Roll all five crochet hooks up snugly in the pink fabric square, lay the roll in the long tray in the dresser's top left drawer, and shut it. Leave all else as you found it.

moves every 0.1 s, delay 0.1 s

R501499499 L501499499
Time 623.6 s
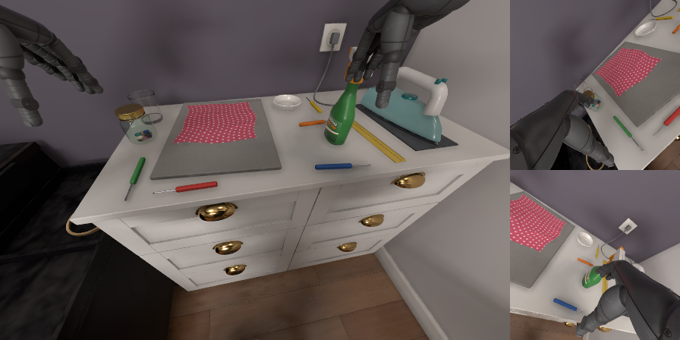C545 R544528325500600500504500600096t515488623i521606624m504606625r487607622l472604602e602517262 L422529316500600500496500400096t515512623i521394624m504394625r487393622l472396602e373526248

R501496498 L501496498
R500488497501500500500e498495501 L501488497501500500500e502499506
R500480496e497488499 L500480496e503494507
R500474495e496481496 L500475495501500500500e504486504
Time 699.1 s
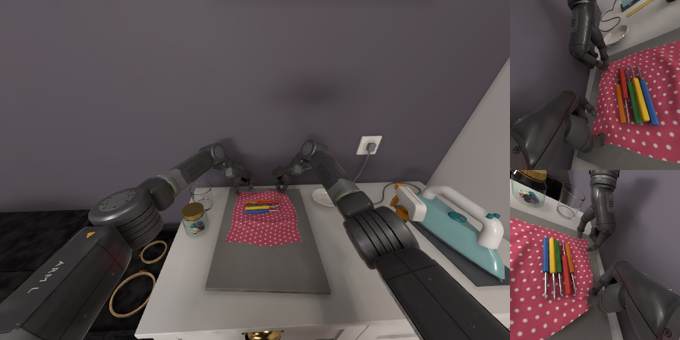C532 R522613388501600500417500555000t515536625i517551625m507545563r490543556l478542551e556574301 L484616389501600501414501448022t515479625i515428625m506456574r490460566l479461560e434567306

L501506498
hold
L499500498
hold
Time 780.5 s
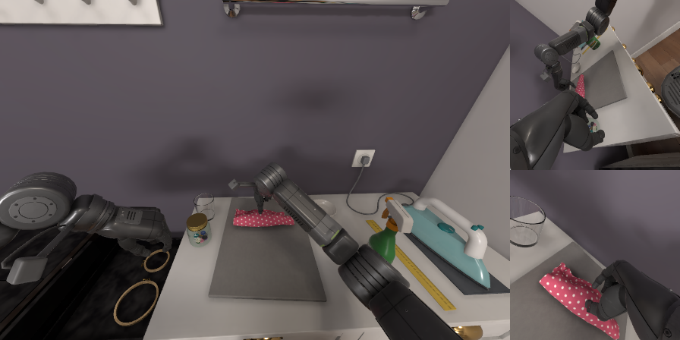C530 R501615373500600500491500600013t515527624i515567625m506543574r490540566l479539560e558595298 L438593312495599516405500469013t514473624i515434625m506457574r490460566l478461559e363569250

hold
hold
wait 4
R502499499
hold
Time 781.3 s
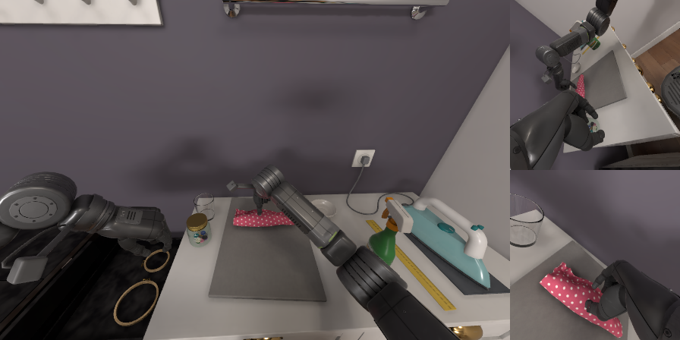C530 R500615372501600500493500600013t515527624i515567625m506543574r490540566l479539560e557596298 L438593312495599516405500469013t514473624i515434625m506457574r490460566l478461559e363569250

hold
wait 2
Rt500494502i500508502m500500507r500500502
Rt500481502i500520502m499506525r500498516l501497507
Rt500469500i503531500m498532544r497517545l500503531
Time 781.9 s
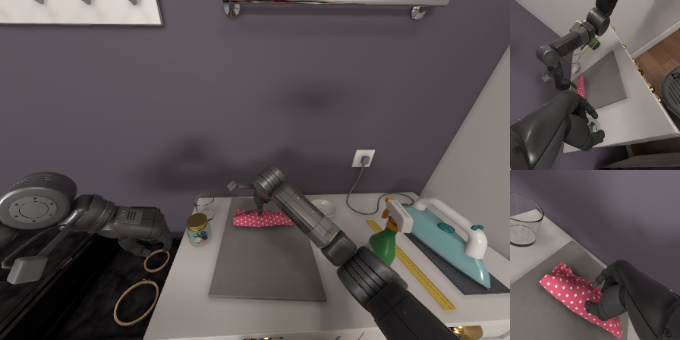C530 R501615373501600500493500600019t515523625i515572627m506543579r490540568l479539560e557596298 L438593312495599516405500469013t514473624i515434625m506457574r490460566l478461559e363569250

Rt500469497i503528497m498555541r496552552l496531547
Rt500479496i502518496m499549522r496565534l491563534
Rt500490498i504508498m500532505r500543510l493559509
Rm500514499r501521498
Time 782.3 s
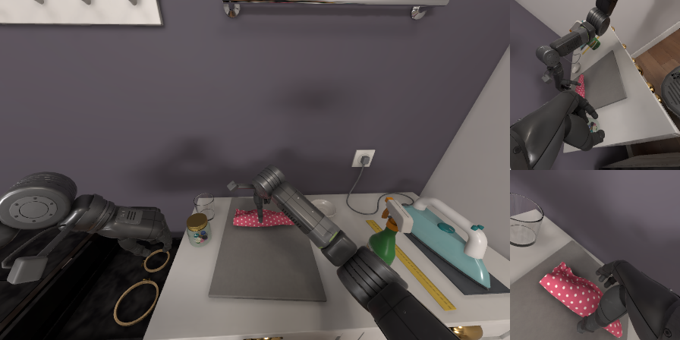C530 R501615373501600500493500600095t515490623i518604624m504596626r486594623l473584610e557596298 L438593312495599516405500469013t514473624i515434625m506457574r490460566l478461559e363569250

Rm500507500r501508499l500510495
Rl500506497
R501502499500501500500t500508501i500496501m500495500r500496500l500495502
R502511498500505500500t500509501i500491501m500488500r500489500l500496502
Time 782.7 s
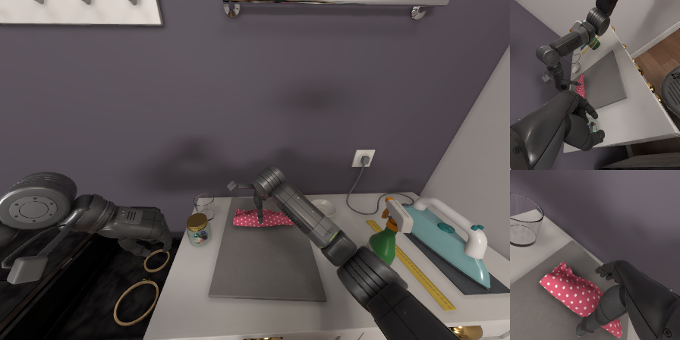C530 R501615373501600500493500600096t515488623i521606624m504606625r487606622l472602603e557596298 L438593312495599516405500469013t514473624i515434625m506457574r490460566l478461559e363569250

R502519497500507501500t500508501m500488500r500489500l500496502
R502518497500505501500t500506500i500495500m500495500r500496500
R502514499500503500500t500502500i500499500r500498500l500498501
R501512499t500507501i500496501m500499500l500498501
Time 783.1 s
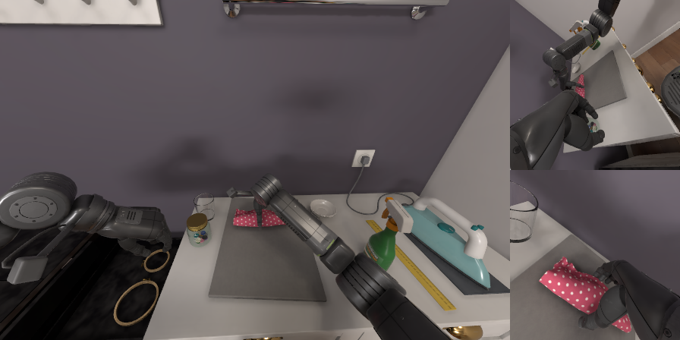C530 R501623372500600500500500600081t515499624i521596625m504594625r487595622l472597606e557599296 L438593312495599516405500469013t514473624i515434625m506457574r490460566l478461559e363569250

R501511499t500501500i500497500l500499500
R501511499t500505500r500495500l500496502
R501510499t500498500r500499500l500499500
R501505499t500498500l500502499
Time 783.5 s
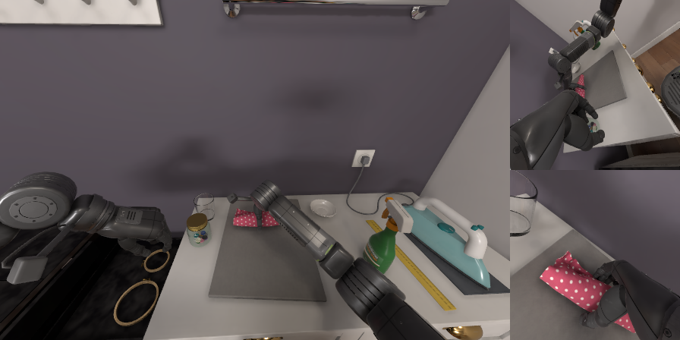C530 R501628372500600500501500600075t515503625i521593625m504594625r487592622l472593608e556602295 L438593312495599516405500469013t514473624i515434625m506457574r490460566l478461559e363569250

hold
Rl501500500
Rl500499500
Rt500503500i500496500m500496500r500497500l500493502
R501499500t500504500i500494500m500495500r500496500
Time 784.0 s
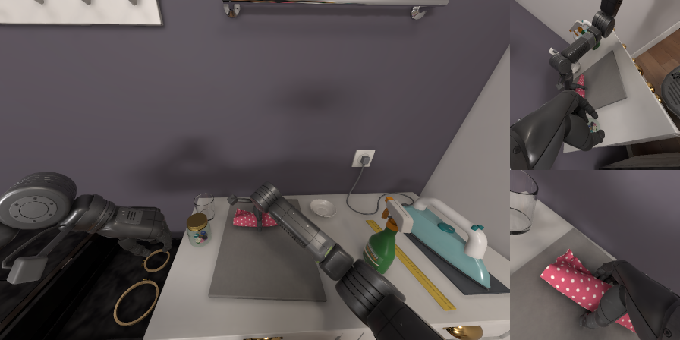C530 R501629372500600500501500600078t515501625i521593625m504593625r487593622l473594607e556602295 L438593312495599516405500469013t514473624i515434625m506457574r490460566l478461559e363569250

Rm500495500r500496500
Rt500504500i500496500m500495500r500496500
Rt500504500i500497500r500496500
R501500499t500501500i500499500m500499500
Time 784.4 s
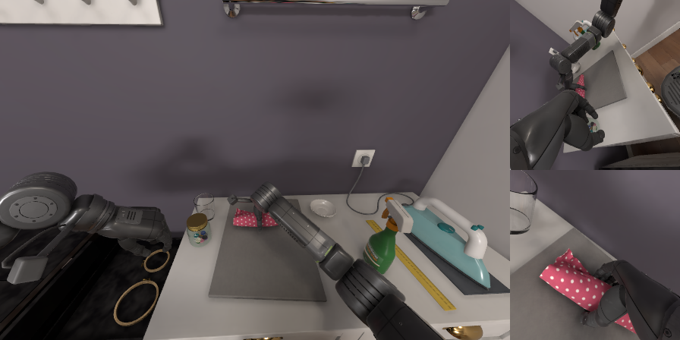C530 R501629372500600500501500600066t515506625i521587625m504587625r487588622l473588609e556602295 L438593312495599516405500469013t514473624i515434625m506457574r490460566l478461559e363569250

Rt500504500i500497500m500499500r500493500l500494500
R501500499t500501500i500499500r500500499l500500501
Rt500504500i500497500m500498500r500496500l500496500
Rt500500499i500501500m500499500r500503500l500503500
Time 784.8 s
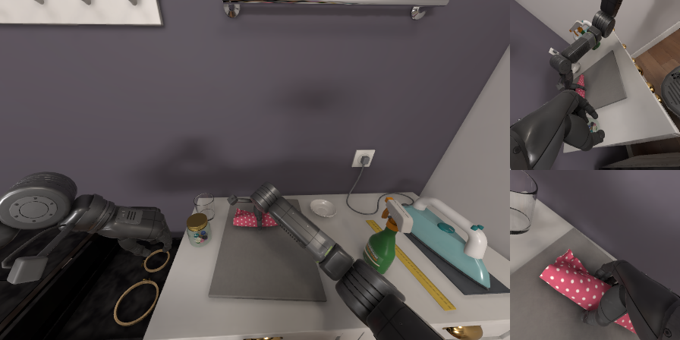C530 R501629372500600500501500600061t515508625i521584625m504586625r487583622l472585610e556602295 L438593313495599516405500469013t514473624i515434625m506457574r490460566l478461559e363569251

Rt500499500
hold
Rt500499500m500501500
hold
Rt501510500i500494500r500494500l498502499
Rt501512500i502497501m500498500r498496501l499494502
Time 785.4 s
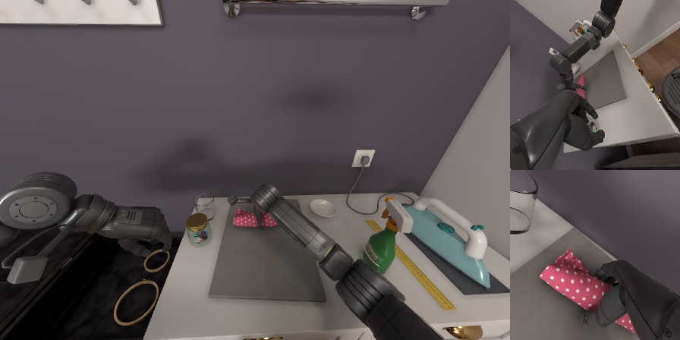C530 R501629372500600500501500600062t515508624i521585625m504585625r487586622l472588610e556603295 L438593313495599516405500469013t514473624i515434625m506457574r490460566l478461559e363569251

Rt501511500i502497501m500497501
Rt501512500i502497501r498497501l499494502
Rt501512500i502497501r499496501l498499500
Rt501510499m500498500r500496500l497501500
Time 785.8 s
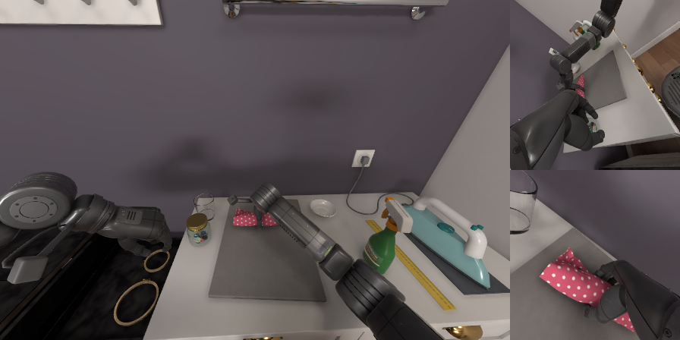C530 R501629372500600500501500600046t516521625i523581626m504583626r485581623l471582611e556603295 L438593313495599516405500469013t514473624i515434625m506457574r490460566l478461559e363569251

Ri500497500r501496500l497501500
Rt501503500i499497501r501495500
Ri498497500l498501500
Rr500496500
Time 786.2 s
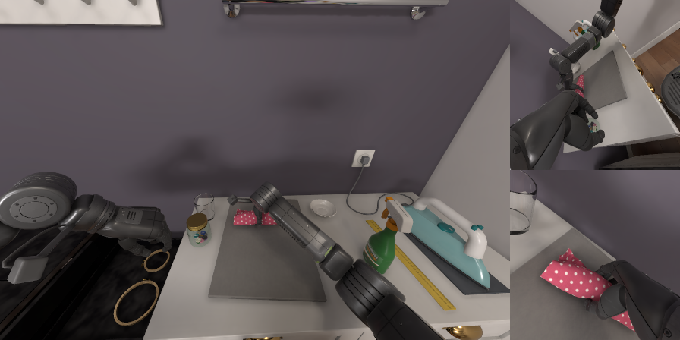C530 R501629372500600500501500600036t517530624i524580627m504581626r486575623l467583611e556603295 L438593313495599516405500469013t514473624i515434625m506457574r490460566l478461559e363569251

Rt500501500i499498500r500496500
Rr501495500
Rr501495500
R501501499500500500500r501495499
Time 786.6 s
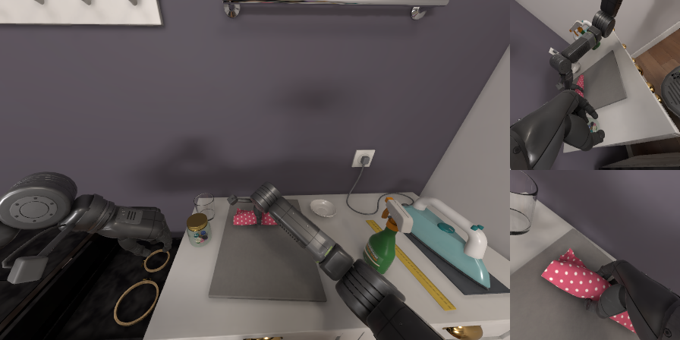C530 R501629372500600500501500600036t517529625i522579627m504581626r486571623l466583611e556603295 L438593313495599516405500469013t514473624i515434625m506457574r490460566l478461559e363569251

Rr500495499
Rr500495499
Rr500496500
Rt500501500r501496499
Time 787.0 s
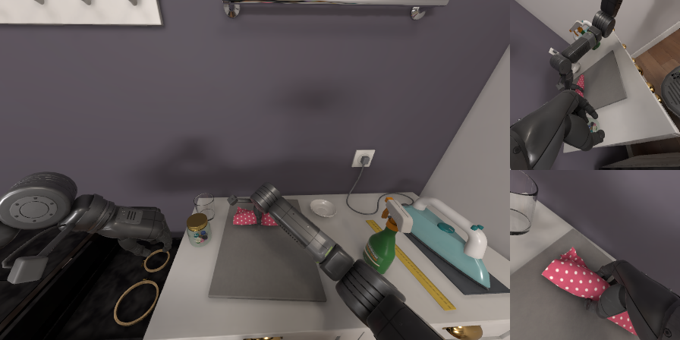C530 R501629372500600501501499600036t518529625i522579627m504581626r486566623l466583611e557603295 L438593313495599516405500469013t514473624i515434625m506457574r490460566l478461559e363569251

Rr501495499
Rt500501500r501495499
hold
Ri499498500r500496499
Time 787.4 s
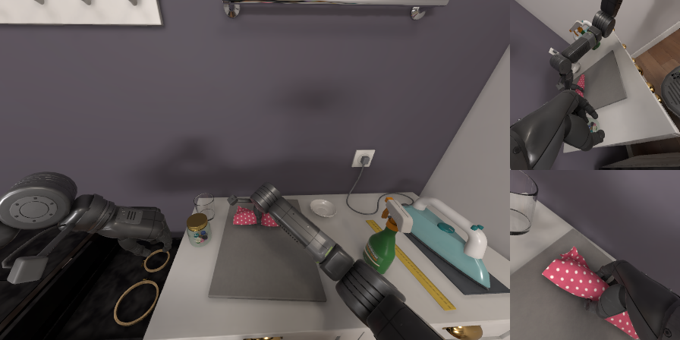C530 R501629372500600501501499600037t518528625i522579627m504581626r487563622l466583611e557603295 L438593313495599516405500469013t514473624i515434625m506457574r490460566l478461559e363569251

hold
hold
hold
hold
